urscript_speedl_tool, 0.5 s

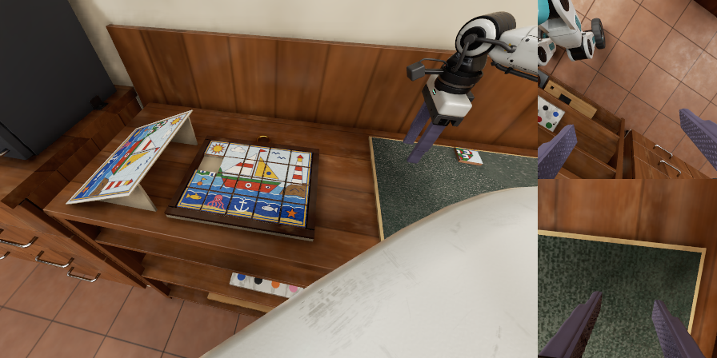R 367 400 439, 0 100 0, 24 0 97, 63. L -416 182 -74, 0 100 0, -87 0 -50, 128. Base. Head -30 50. Camera 466, 0 77 64, 100 0 0

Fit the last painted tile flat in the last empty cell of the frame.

speedl(in_tool([-0.257, 0.100, 0.022, 0.01, 0.00, 0.03]), a=5) # right
rq_move(129) # right
speedl(in_tool([0.000, 0.000, 0.000, 0.00, 0.00, 0.00]), a=5) # left
rq_move(0) # left
set_base([0.000, 0.000, 0.000])
set_head([0.00, 0.00])
